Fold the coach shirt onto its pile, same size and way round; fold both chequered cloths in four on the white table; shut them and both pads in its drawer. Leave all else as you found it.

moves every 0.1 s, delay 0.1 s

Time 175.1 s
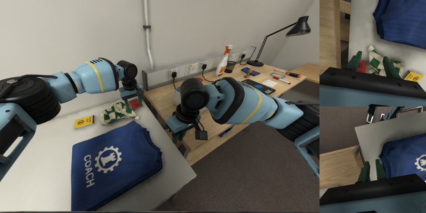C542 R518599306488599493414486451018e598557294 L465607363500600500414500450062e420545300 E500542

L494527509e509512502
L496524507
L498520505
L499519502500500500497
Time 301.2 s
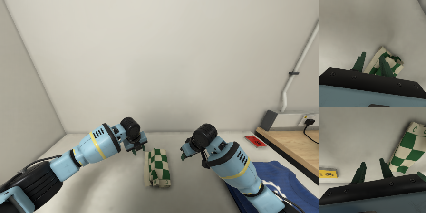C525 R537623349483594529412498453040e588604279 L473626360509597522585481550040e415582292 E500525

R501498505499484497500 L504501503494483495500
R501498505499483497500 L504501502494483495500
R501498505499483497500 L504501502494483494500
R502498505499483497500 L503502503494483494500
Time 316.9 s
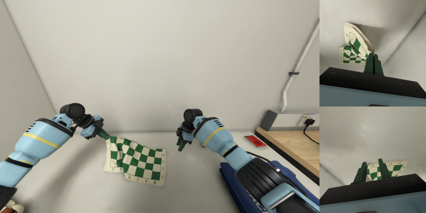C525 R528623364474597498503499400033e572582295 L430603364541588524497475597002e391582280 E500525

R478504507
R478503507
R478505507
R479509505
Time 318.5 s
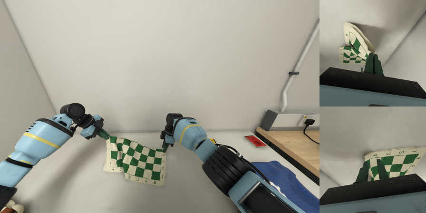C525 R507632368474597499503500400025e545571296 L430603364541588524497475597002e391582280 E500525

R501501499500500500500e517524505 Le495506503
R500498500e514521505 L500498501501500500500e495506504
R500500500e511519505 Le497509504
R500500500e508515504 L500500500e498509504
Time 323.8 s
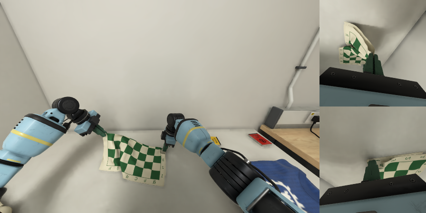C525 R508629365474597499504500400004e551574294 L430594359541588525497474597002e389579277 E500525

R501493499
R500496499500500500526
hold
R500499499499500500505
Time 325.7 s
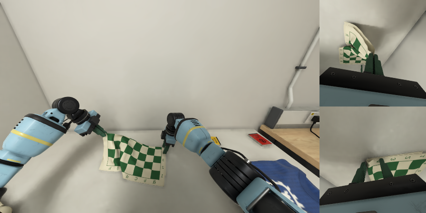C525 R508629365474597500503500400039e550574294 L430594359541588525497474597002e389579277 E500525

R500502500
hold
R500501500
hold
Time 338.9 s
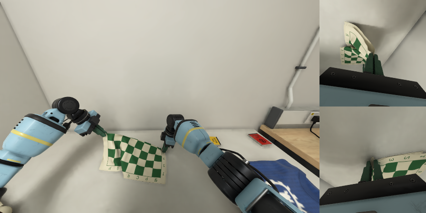C525 R507631366474597500503501400008e550575294 L430594359541588525497474597002e389579277 E500525

R503499497499501499500
R503496497499501500495
R503493497500500500500
R504490497502500500500
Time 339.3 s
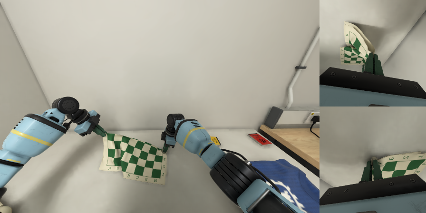C525 R508629364474597499502500400003e553576294 L430594359541588525497474597002e389579277 E500525

R503490497502501500500
R503490497502501500500
R502491497502500500500
R503494498
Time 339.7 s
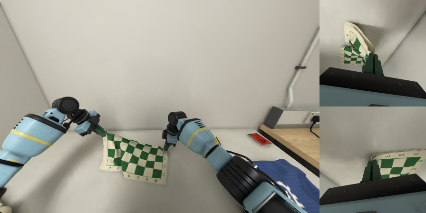C525 R509625363475597502502503400002e557579294 L430594359541588525497474597002e389579277 E500525

R502495499501500500500
hold
hold
L500500500
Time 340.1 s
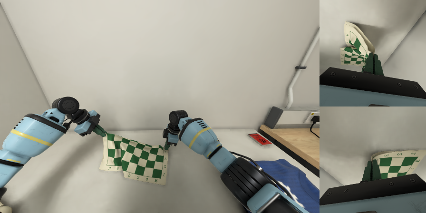C525 R510623363475597504502504400002e560580294 L430594359541588525497474597002e389579277 E500525

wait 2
R500499500 L500499500
R500492501e499492500 L500492500e500493500
R500480501501500500500e497479498 L500481500501500500500e501482498
R499470501e495467495 L500471500e503472497
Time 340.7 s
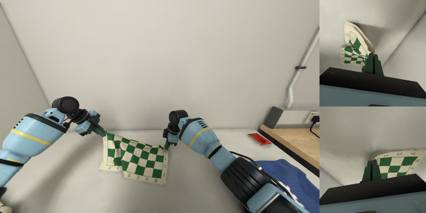C525 R510623363475597504502504400002e560579294 L430594359541588525497474597002e389578277 E500525

R499469501501500500500e493463494 L500469500501500500500e504469496
R500476500e491466493 L500475500e505472496
R500482500e488467492 L500482500e506475495
R500490499e482465490 L500491500e507478493
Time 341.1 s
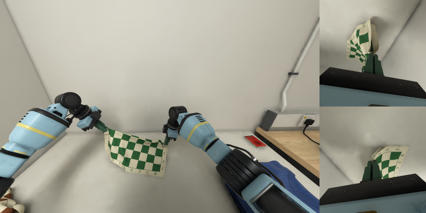C525 R510620370475597505502506400002e557575298 L430591365541587526497473596002e391576283 E500525

R500502499499500500500e478470490 L499502500499499500500e506485494
R500507499e486485495 L500507500
Re497500500 L500508500499500500500
R501500501500501500500
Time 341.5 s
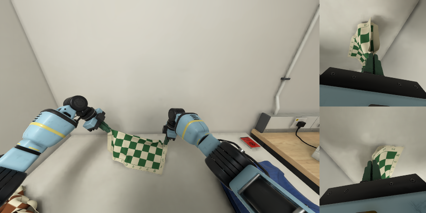C525 R510627375475597504502505400002e549571301 L430598372541588525496474597002e393578287 E500525

hold
R500498500500500500500
L500499499500500500500
L500499500
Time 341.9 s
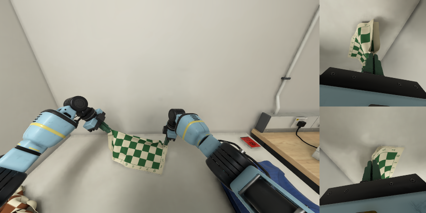C525 R510627375475597504501504400002e549571301 L430598371541588525497474597002e393577286 E500525

hold
L500499500
hold
R501499499 L500499499
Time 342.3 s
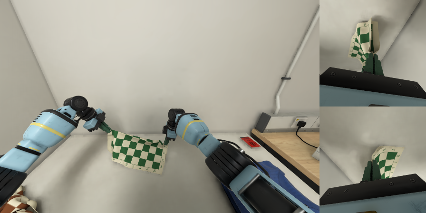C525 R510627375475597504501504400002e549571300 L430598371541588525497474597002e393577286 E500525

R503497498 L502499498
R506495495501500501500 L504499495
R509491492503500502500 L507499492501500501500
R511489489503499502500 L509500490
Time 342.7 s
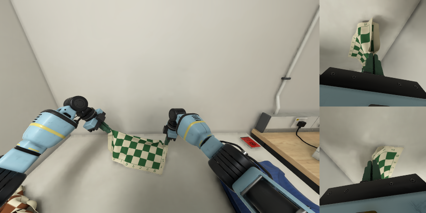C525 R512625374474596505501506400002e558577300 L431598370541588525497474597002e392578285 E500525

R513486486503499502500 L511499488501500500500
R514485485504499502500 L511498487501500500500
R516485485504499502500 L511499486502500501500
R516485485504499502500 L512499486
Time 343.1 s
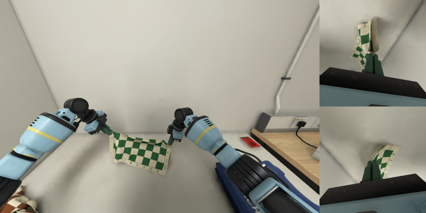C525 R517620369472595510502511401002e569584298 L435598365540588526497473596002e390581283 E500525

R515485485504499502500 L512500486501500500500
R515485485504499502500 L511499486501500500500
R515484485504499502500 L511499486501500501500
R515484485504499502500 L512499486501500501500
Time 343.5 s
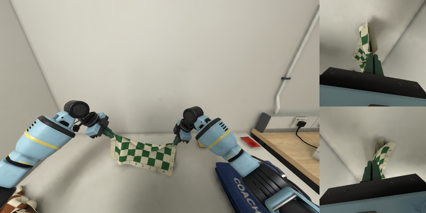C525 R524613363469594516503518402002e581588294 L440597359539587528497470595002e388583281 E500525

R516484486505499502500 L513499486502500501500
R516485486504500503500 L512499486
R515485485504499502500 L511499486501500500500
R515484485504499502500 L511499487501500501500
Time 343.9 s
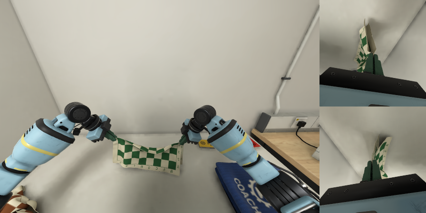C525 R530606357466591522503525403002e590591290 L445597353538587530497468595002e387585279 E500525

R515484486504499502500 L511499487501500501500
R515485486504499502500 L512499486501500501500
R514487484504499502500 L511499484502500500500
R511489482504500502500 L509500482
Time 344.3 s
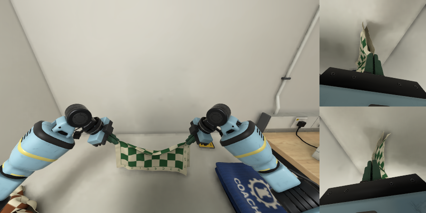C525 R538599349463588528503532405002e601592285 L451596346536587532497466594002e386587277 E500525

R506495478503500502500 L505501478502501499500
R502500475502499502500 L502502475502501499500
R501502474502499501500 L500501474502501499500
R501502473502499501500 L501501473502501499500
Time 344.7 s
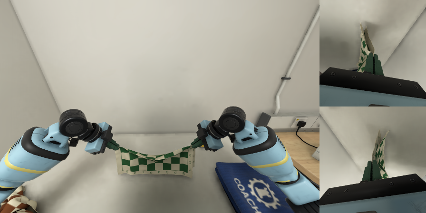C525 R540597341460586532503536407002e605595280 L452597338537586535497464593002e383588273 E500525

R501502473502499501500 L502502473502501499500
R501503473502499502500 L501502473502501499500
R501502474502500502500 L501501474502501499500
R501502475502500501500 L501502475502500499500
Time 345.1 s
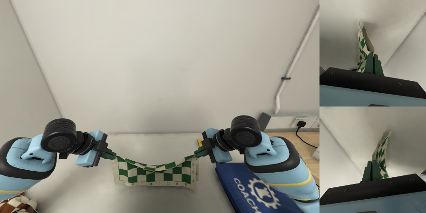C525 R540598329458584534503539408002e611598273 L453597327539584537498461592002e377590266 E500525

R500502478502499501500 L501502478502500499500
R500502482 L501501482501501499500
R501501487 L501501486501501499500
R501500491501500500500 L500501491
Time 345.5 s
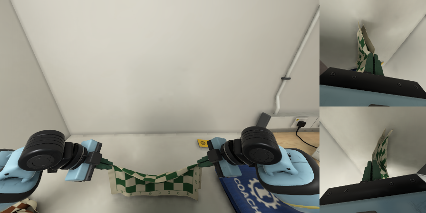C525 R540598320457583536503542409002e615600268 L453598317540583539497458591002e373590260 E500525

hold
hold
hold
hold
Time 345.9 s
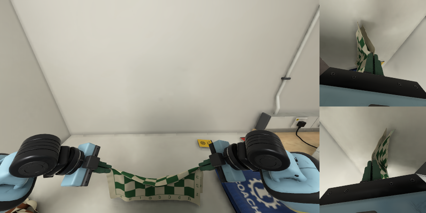C525 R541598318457582537503542409002e616600266 L453598315541582539497458591002e372589258 E500525

hold
hold
hold
hold
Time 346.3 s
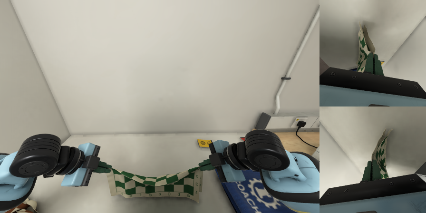C525 R541598318457582537503542409002e616600266 L453598315541582539497458591002e372590258 E500525

hold
hold
hold
hold
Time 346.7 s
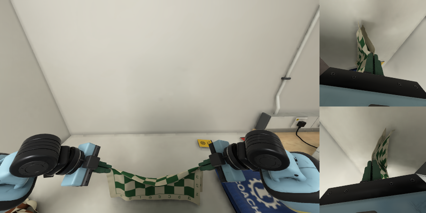C525 R541598318457582537503542409002e616600266 L453598315541582539497458591002e372590258 E500525

hold
hold
hold
hold
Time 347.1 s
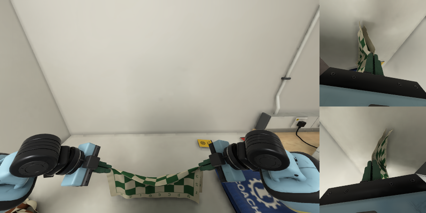C525 R541598318457582537503542409002e616600266 L453598315541582539497458591002e372590258 E500525

hold
hold
hold
R501501500 L499500500
L498500500
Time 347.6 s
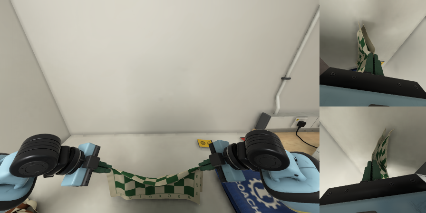C525 R541598318457582537503542409002e616600266 L453598315541582539497458591002e372589258 E500525

R503501500 L497501500
R504502500500500501500 L496502500
R504502500 L496502500
R503502500 L497502500501500500500
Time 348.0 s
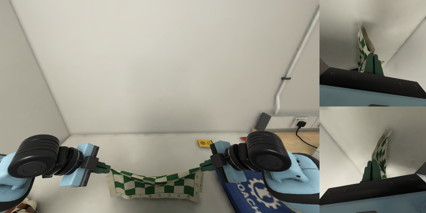C525 R542599318456582537503542409002e618601264 L452599315541582539497458591002e371589256 E500525

R503501501 L497502501
R502501501
R501501500 L499500500
hold
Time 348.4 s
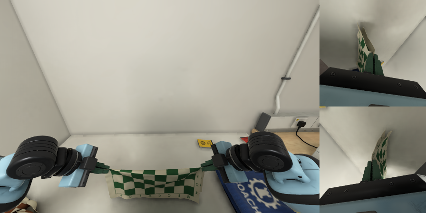C525 R543600318456582537502542409002e618601264 L451600315541582540497457590002e370589255 E500525

hold
hold
hold
hold
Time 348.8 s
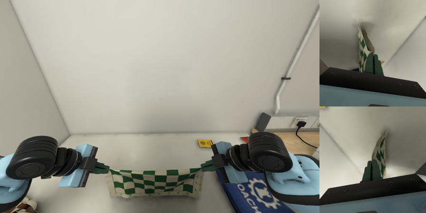C525 R543600318456582537503542409002e618601264 L451600315541582540497457590002e370589255 E500525

hold
hold
hold
hold
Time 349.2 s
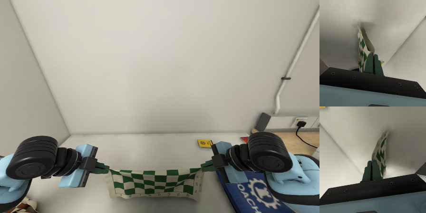C525 R543600318456582537503542409002e618601264 L451600315541582540497457590002e370589255 E500525

hold
hold
hold
R500503502 L499503502
R501506503 L499507503
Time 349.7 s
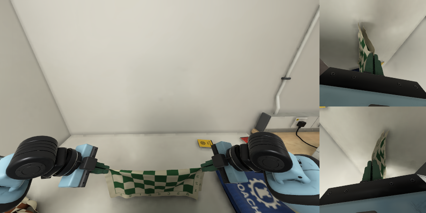C525 R543600318456582537503542409002e618601263 L451600315541582540497457590002e370589255 E500525

R501511505 L499511505
R500513507500500499500 L498514507499500500500
R500515512498500499500 L499516512498499501500
R499514517497500499500 L499515516497499501500
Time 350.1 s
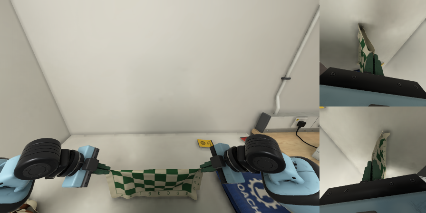C525 R543604320457582537503542409002e618602262 L450604317541582539497458591002e370590254 E500525

R499515519497500499500 L499514519497500501500
R500514519497500499500 L499515519497500501500
R500515518497500499500 L499515519497499500500
R499514519496501499500 L499515518496499500500
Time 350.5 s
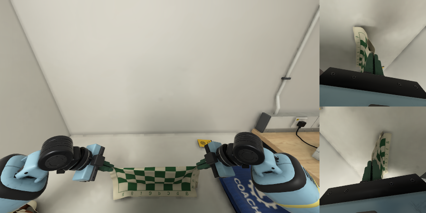C525 R543610327458585532504537407002e615603265 L450610324540585535497463593002e374593258 E500525

R499515518496501499500 L499515518496500501500
R499516518496500499500 L499516517495500501500
R500517517495500499500 L499516517495499501500
R500516517495501498500 L499517517495499501500
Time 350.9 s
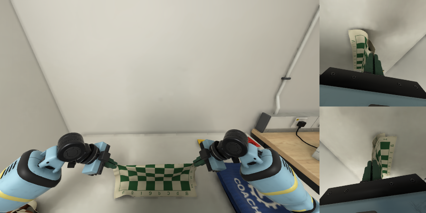C525 R543617335459587527504531405002e611604269 L450617332539587530497469595002e378596262 E500525

R500515516495501498500 L499517516495500502500
R499516516495500498500 L499516517495500502500
R499516517495500498500 L499516517495499501500
R499517517495500498500 L499517517495499501500
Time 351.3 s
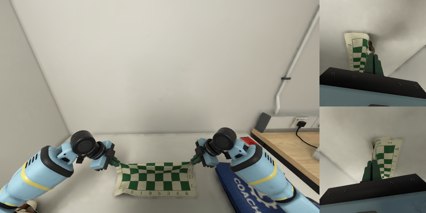C525 R542625343461590519504523403002e604603275 L449625340537590522498477597002e385597269 E500525

R499516517495501499500 L499517516495499501500
R500516516495501499500 L499516516495500502500
R500516517495500498500 L498516517495500502500
R500516517495500498500 L499517516494499501500
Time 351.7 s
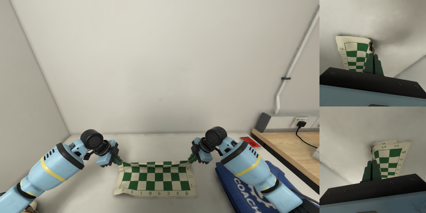C525 R542632349463592513504516401002e600602278 L449631346536592516497484599002e390598273 E500525

R499516517495501498500 L499517516494499501500
R499516517495501498500 L499516516495500501500
R500516517493500498500 L499516517493500502500
R500515516490500497500 L499516515490499502500
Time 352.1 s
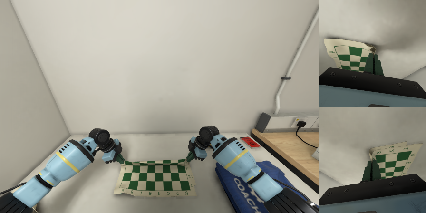C525 R542639356465594506504508400002e592600284 L449639353534594508497492600002e397597279 E500525

R500514514490500497500 L499514514490499502500
R500511512492500497500 L499512511492500502500
R500509508494500498500 L499509508494500502500
R500506506496501499500 L499506505495500501500
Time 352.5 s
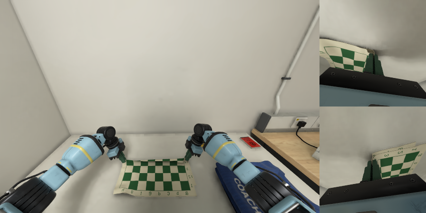C525 R542645362468595493504494400002e580593292 L449645359532595495497506600002e408593287 E500525

R500504503498501499500 L500503502
L500501501
L500500500500500501500
L500500500
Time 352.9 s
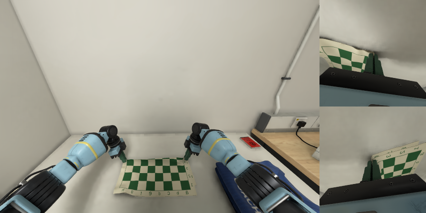C525 R542647364469595489503490401002e575589295 L449647361531595491497510599002e413591290 E500525

R501500500
hold
R501500500
hold
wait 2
